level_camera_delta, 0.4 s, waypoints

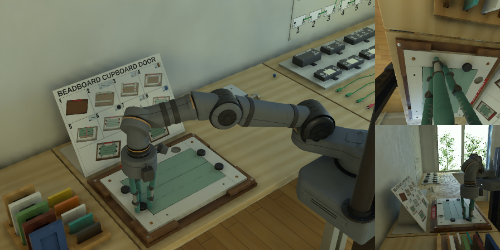R -136 1078 1114, -1 100 0, -100 -1 6, 29. Base. Camera 1906, 0 58 82, 100 0 0

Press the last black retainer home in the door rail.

R500495500500500501492 B500500500
